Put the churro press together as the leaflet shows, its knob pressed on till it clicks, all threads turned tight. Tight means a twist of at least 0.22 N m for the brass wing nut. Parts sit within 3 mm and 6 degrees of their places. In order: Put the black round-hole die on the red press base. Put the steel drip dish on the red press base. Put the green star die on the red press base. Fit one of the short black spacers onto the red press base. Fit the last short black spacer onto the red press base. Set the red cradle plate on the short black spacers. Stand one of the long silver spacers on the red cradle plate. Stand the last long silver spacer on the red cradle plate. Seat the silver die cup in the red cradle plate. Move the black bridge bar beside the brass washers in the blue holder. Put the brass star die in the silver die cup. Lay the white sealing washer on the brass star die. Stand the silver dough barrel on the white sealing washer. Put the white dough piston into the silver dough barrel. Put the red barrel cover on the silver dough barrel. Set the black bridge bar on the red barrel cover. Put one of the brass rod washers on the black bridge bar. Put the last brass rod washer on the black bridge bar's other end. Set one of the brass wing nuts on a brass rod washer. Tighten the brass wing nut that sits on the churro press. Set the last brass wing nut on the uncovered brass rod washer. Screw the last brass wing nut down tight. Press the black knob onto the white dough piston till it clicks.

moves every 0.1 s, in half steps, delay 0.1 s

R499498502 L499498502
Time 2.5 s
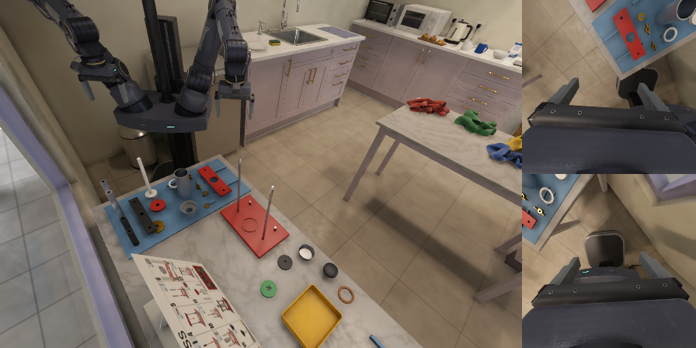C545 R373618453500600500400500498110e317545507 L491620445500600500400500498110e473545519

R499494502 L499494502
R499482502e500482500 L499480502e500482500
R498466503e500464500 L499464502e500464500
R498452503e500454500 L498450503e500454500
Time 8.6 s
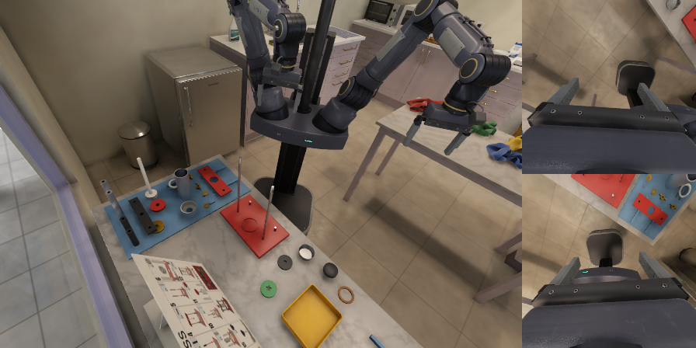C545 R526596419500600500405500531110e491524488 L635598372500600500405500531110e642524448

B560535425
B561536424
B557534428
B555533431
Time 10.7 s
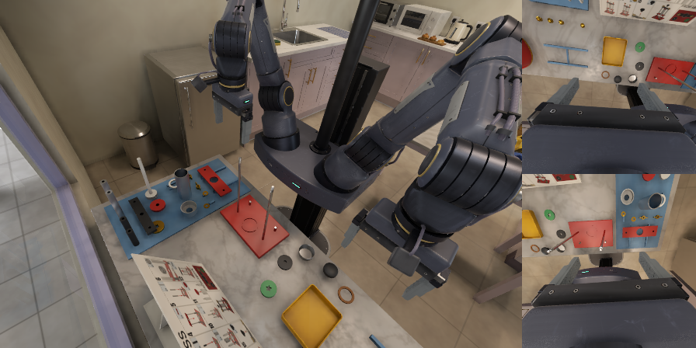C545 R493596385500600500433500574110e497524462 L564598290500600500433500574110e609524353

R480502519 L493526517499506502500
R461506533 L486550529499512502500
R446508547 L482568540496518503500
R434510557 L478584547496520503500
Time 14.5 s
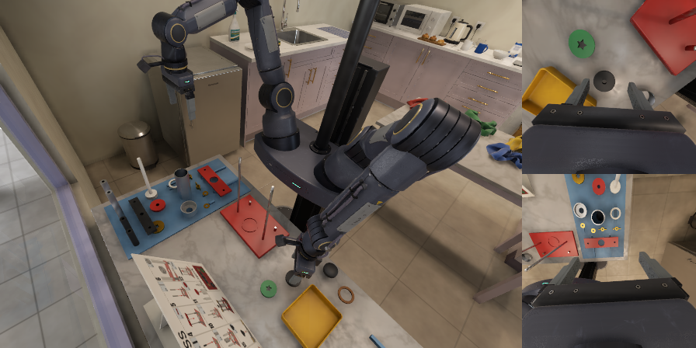C545 R450603420500600500433500574110e502524475 L548681322488599504525499597071e581549320

L502514501499508502500
hold
hold
L502508501
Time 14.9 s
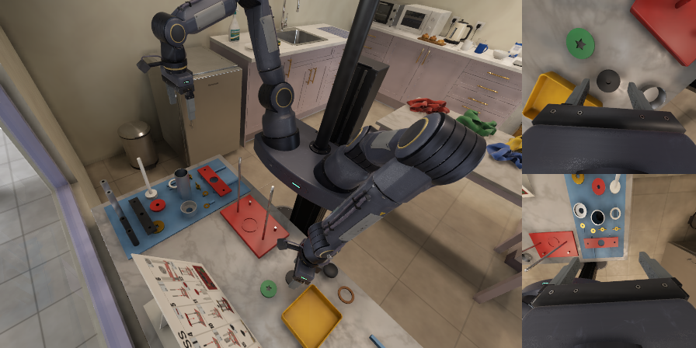C545 R450603420500600500433500574110e502524475 L548683322488599504531500595071e580551319

L500518500
L500528500
L500532500
L502526501
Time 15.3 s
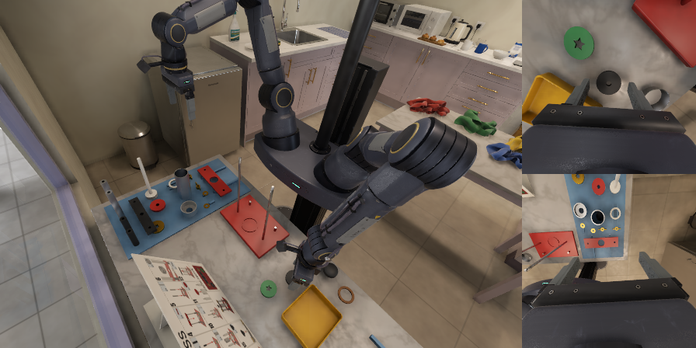C545 R450603420500600500433500574110e502524475 L548688322488599504530500595071e575555317

L501514503
L501506503
hold
hold
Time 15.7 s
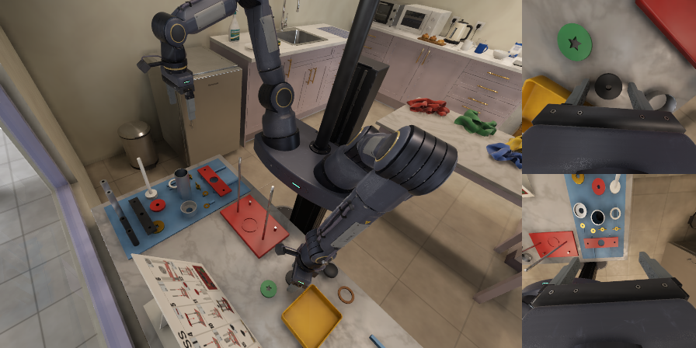C545 R450603420500600500433500574110e502524475 L548691322488599504530500595071e572557317

L503498499500500500475
hold
hold
hold
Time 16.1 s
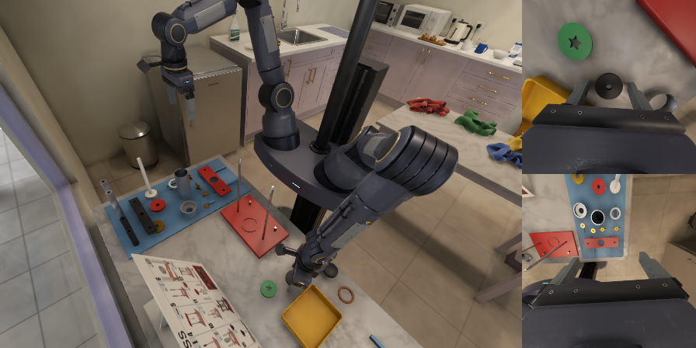C545 R450603420500600500433500574110e502524475 L548691322488599504530500595058e573557317

hold
hold
L501498503
L501486503
L503470504
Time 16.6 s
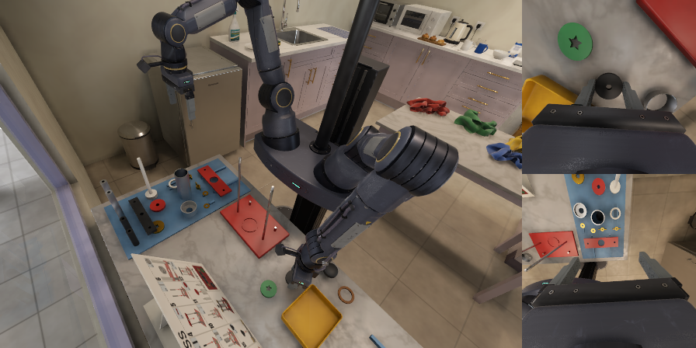C545 R450603420500600500433500574110e502524475 L548691322488599504530500595050e573556317

L508456514500498500500
L516448529
L516442548500494500500
L516442564500492500500
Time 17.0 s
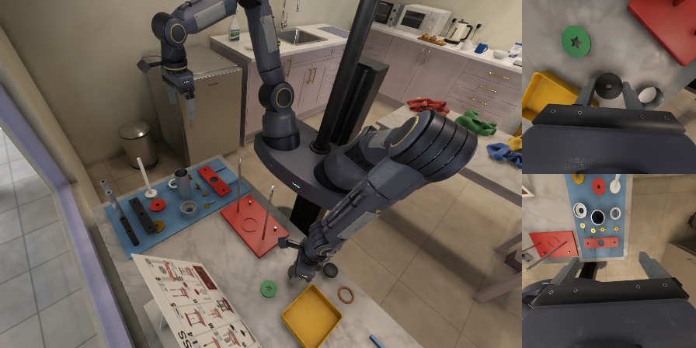C545 R450603420500600500433500574110e502524475 L550681326488599504529500596050e578546324

L497448579500490500500
L476456592501490498500
L458466595501490498500
L449470595500490500500
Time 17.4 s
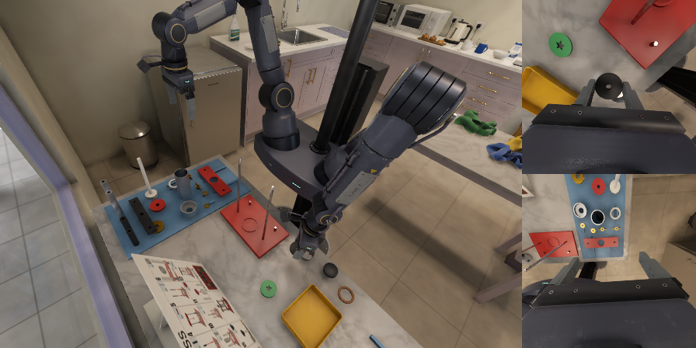C545 R450603420500600500433500574110e501524475 L548671343488599503522500598050e568535341

L447476590500490500500
L450482580500492500500
L464488556500494500500
L478492536502496501500
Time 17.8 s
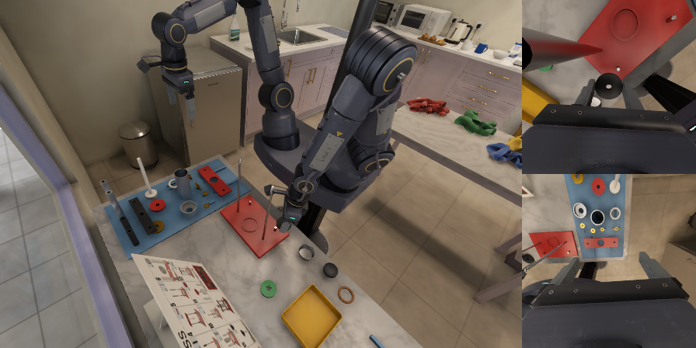C545 R450603420500600500433500574110e501524475 L537666361488599501515500599050e559531358

L490496517
hold
hold
hold
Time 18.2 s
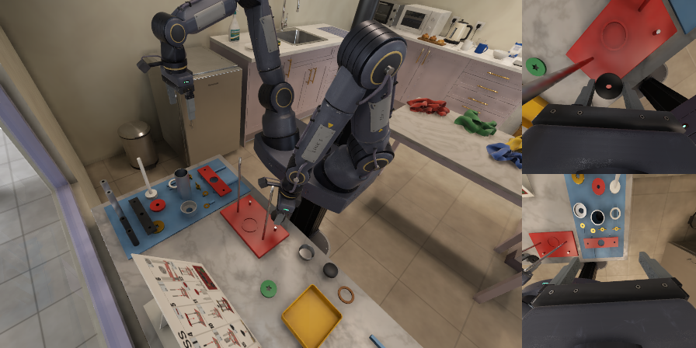C545 R450603420500600500433500574110e501524475 L534665364488599502513500599050e558531359

L502512501
L502526501
L500544500499500502500
L500556500
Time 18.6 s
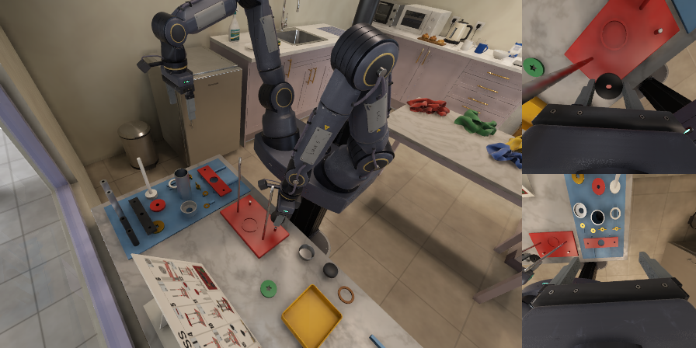C545 R450603420500600500433500574110e502524475 L534669364488599502513500599050e550535362

L503554499
L503542499
L503528499
L503518499
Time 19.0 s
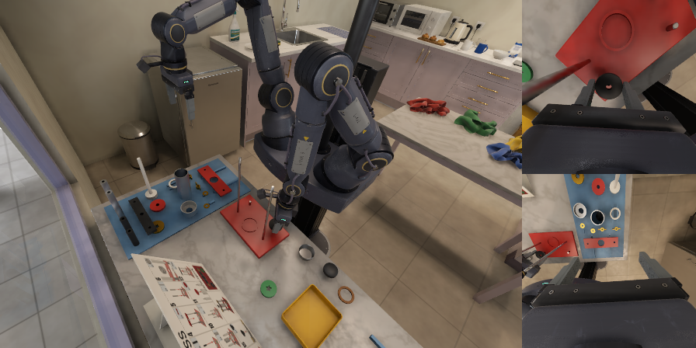C545 R450603420500600500433500574110e502524475 L534680364488599502514500599050e538544366

L502512501
L502508501
L502504501
hold
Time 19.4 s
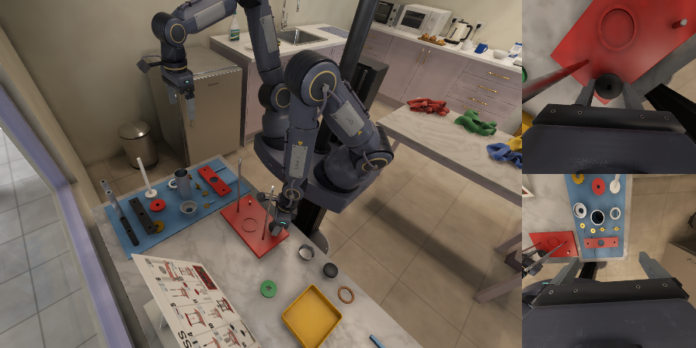C545 R450603420500600500433500574110e502524475 L534683364488599502513500599050e536547367

hold
hold
L502508501
L502516501
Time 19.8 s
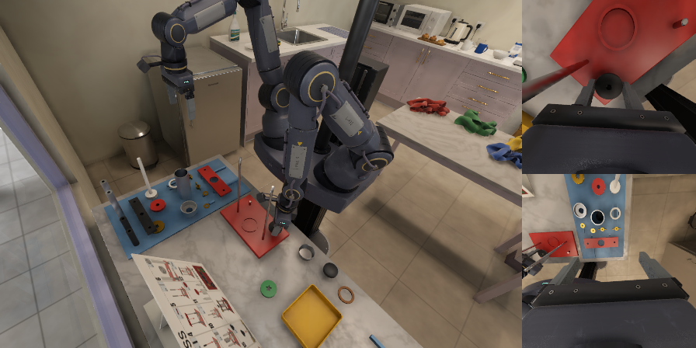C545 R450603420500600500433500574110e502524475 L534683364487599502513500599050e535547367

L502518501
L502514501500500500513
hold
hold
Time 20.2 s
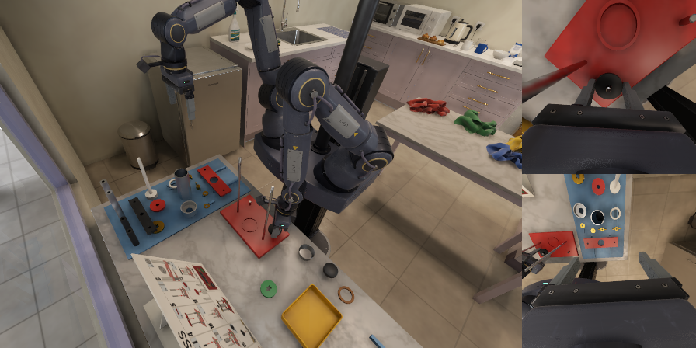C545 R450603420500600500433500574110e502524475 L535687364488599502514500599050e532551368

hold
hold
hold
hold
L503490499
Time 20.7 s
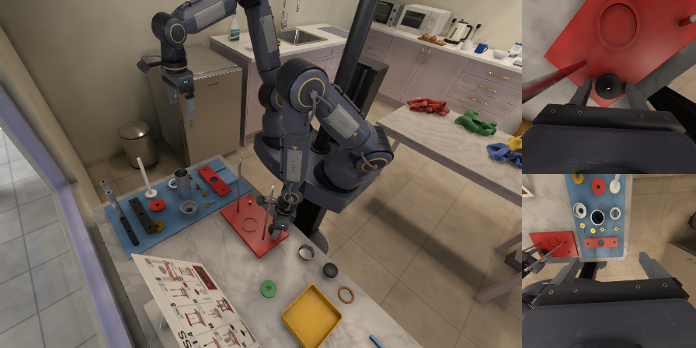C545 R450603420500600500433500574110e502524475 L534686364488599502514500599063e532551368

L504478497499500497513
L513468493498500492500
L524464486498500487500
L546476471499500481500
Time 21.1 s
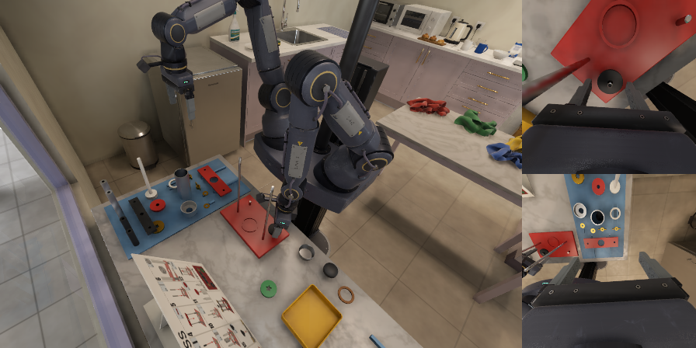C545 R450603420500600500433500574110e502524475 L537681362493600501513500599065e539544364

L564490456498500476500
L576498446497500473500
L582500441495500472500
L577500445497500473500e525510448
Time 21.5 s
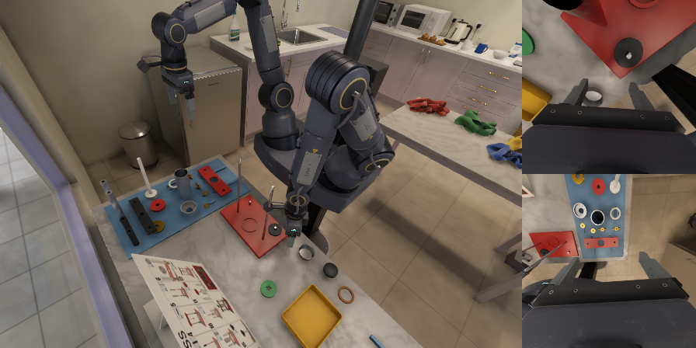C545 R450603420500600500433500574110e502524475 L552679351512599498514500599076e546543351

L568500453498500476500e521510454
L548500467497500485500e511508472
L530500480497500489500
L514498492
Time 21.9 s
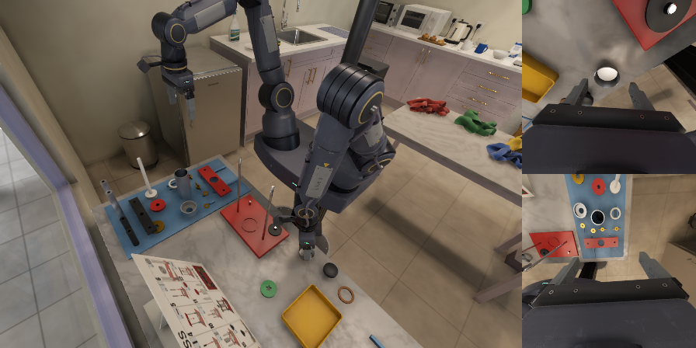C545 R450603420500600500433500574110e502523475 L562679343525597497513500599076e549544344

L505500498
hold
hold
L500510500
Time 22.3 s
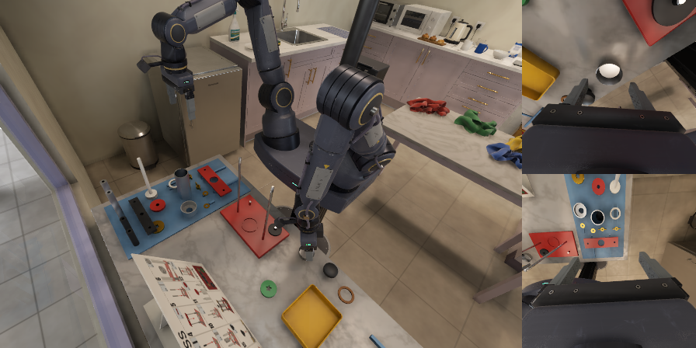C545 R450603420500600500433500574110e502523475 L563680343526597497513500599076e549545344

L502522501
L502532501
L502538501
L500532500
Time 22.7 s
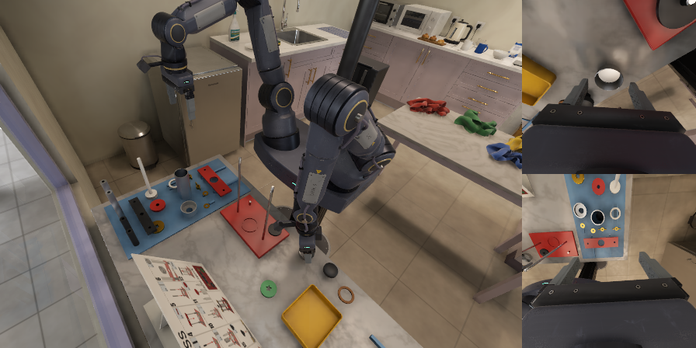C545 R450603420500600500433500574110e502523475 L563686343526597497513500599076e542551345

L502518501
L503508499
hold
hold
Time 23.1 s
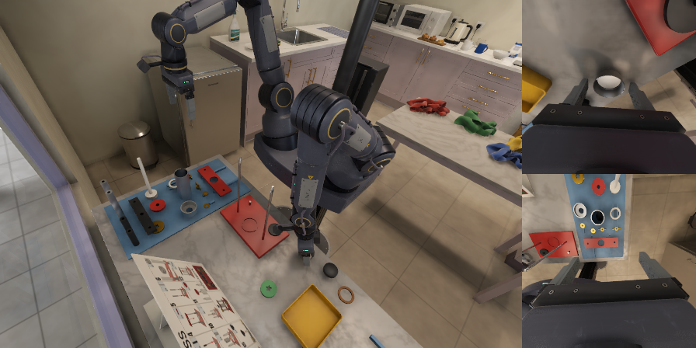C545 R450603420500600500433500574110e502523475 L563689343526597497513500599076e539554345

L500498500500500500475
hold
L502500501
hold
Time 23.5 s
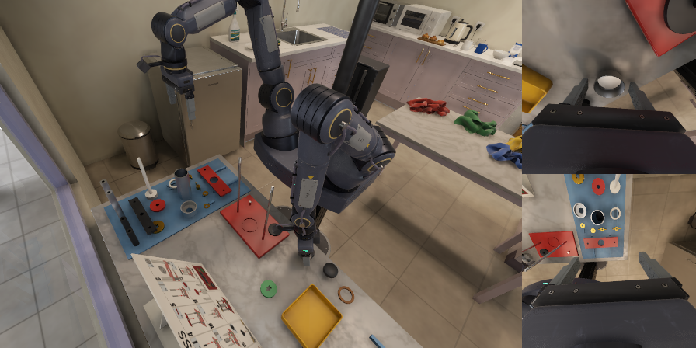C545 R450603420500600500433500574110e502523475 L563689343526597497513500599067e539554345

hold
hold
L502496501
L502486501
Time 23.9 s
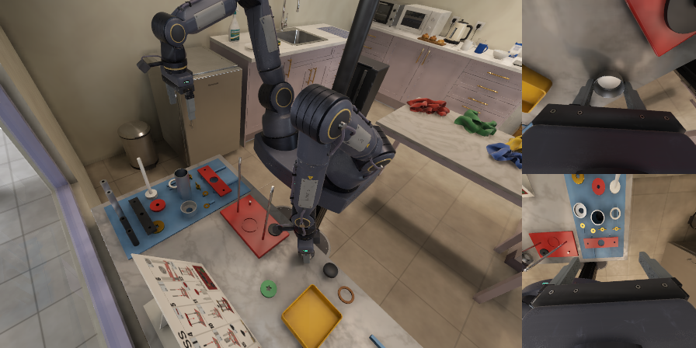C545 R450603420500600500433500574110e502523475 L563689343526597497513500599055e539554345

L501474498
L501462489500498500500
L498454478500494500500
L493448464500488500500
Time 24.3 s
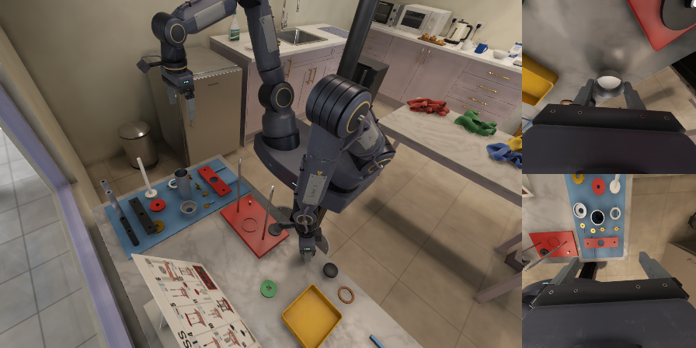C545 R450603420500600500433500574110e502523475 L562681341526597497512500599055e549546342

L484446452500484500500
L461454455500480500500
L436466466500478500500
L412478480500476500500
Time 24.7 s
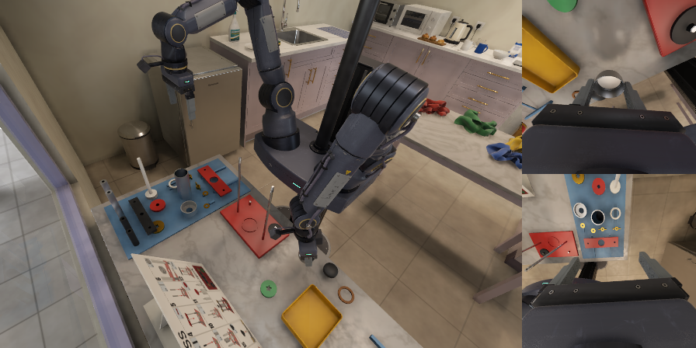C545 R450603420500600500433500574110e502523475 L554672332526597501498500600055e563541337

L402488491500476500500
L395494498500478500500
L397498504499480502500
L395502507499478502500
